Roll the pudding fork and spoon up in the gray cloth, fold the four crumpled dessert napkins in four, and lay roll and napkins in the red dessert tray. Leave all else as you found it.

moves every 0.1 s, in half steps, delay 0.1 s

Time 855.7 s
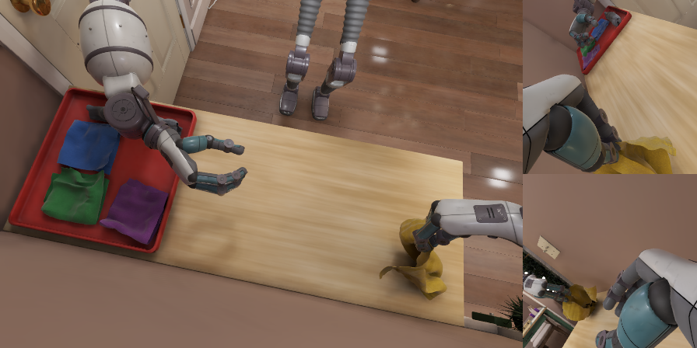C574 R489651300598519510510500401031t521532653i530584654m506584655e414628432 L589650260493595470598501480000t519452654i531442654m503439655e685587354

L477440519509470501500
L477442519511470500500
L475444518511470500500
L475446518508470499500e492440507
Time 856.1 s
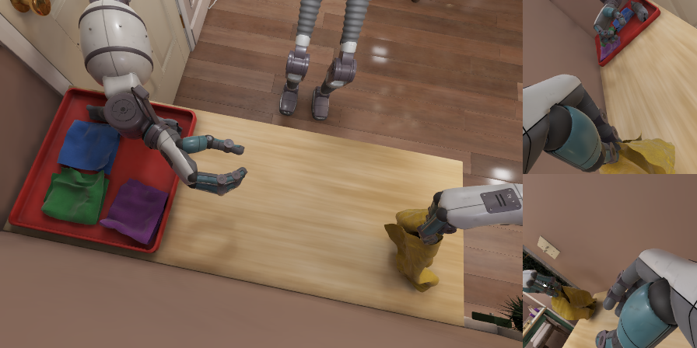C574 R489651301598519510510500401031t521532653i530584654m506584655e414628432 L585638264498597475600502500000t519452654i531442654m503439655e686577356

L473452519508468499500
L473454519508468499500
L471462519511470500500
L472464517509472501500
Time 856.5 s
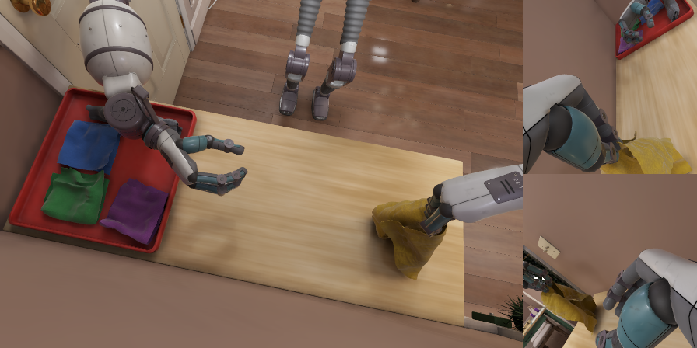C574 R489650301598519510510500401031t521532653i530584654m506584655e414628432 L579628268503598482598501522000t519452654i531442654m503439655e684565357

L472470517509470501500
L467474521510470503500e481452507
L464476524508470505500
L460476523508468505500
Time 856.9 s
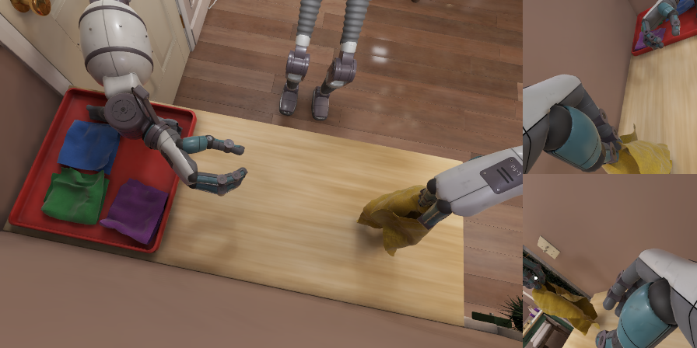C574 R489651300598519510510500401031t521532653i530584654m506584655e414628432 L573621272505599490591500541000t519452654i531442654m503439655e681556358

L458478524509466507500
L454480525509464507500e476462505
L452480526508462510500e479474501
L450480527508462510500e477474502
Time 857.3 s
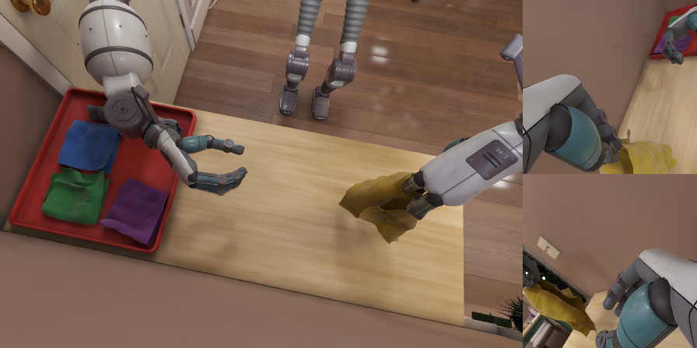C574 R489651301598519510510500401031t521532653i530584654m506584655e414628432 L565617277502600497579501561000t519452654i531442654m503439655e676548359

L452482526509464512500e478480499
L452484526507464512500e480486497
L451484524506466511500e475484496
L453486524506466511500e475488494
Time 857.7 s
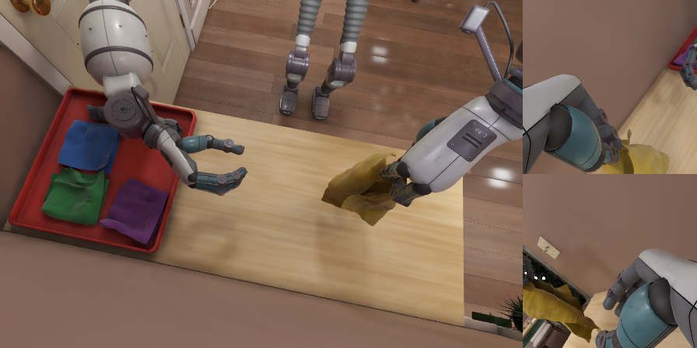C574 R489650301598519510510500401031t521532653i530584654m506584655e414628432 L554613283494600502561502579000t519452654i531442654m503439655e672544359

L455486523506468511500e478498491
L460488523506470511500
L465490519505474509500
L469488515505478507500
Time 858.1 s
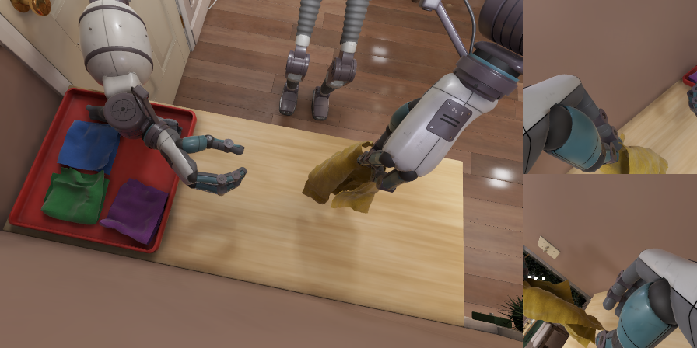C574 R489651301598519510510500401031t521532653i530584654m506584655e414628432 L545610288486599505542502591000t519452654i531442654m503439655e667542358

L473492514504482505500
L479494512503484503500
L489498506
hold
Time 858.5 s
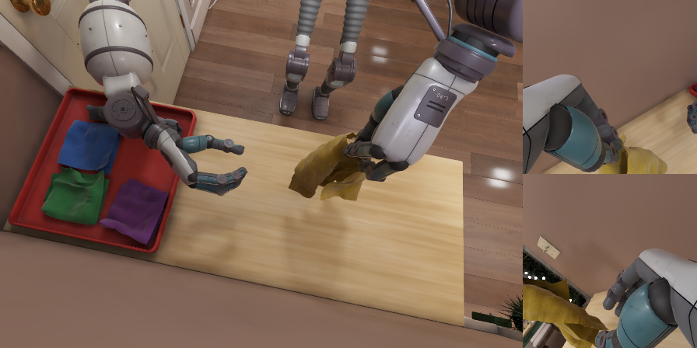C574 R489651301598519510510500401031t521532653i530584654m506584655e414628432 L539608290481598505529501596000t519452654i531442654m503439655e663539358

L500500500501500502500
hold
hold
L500500500
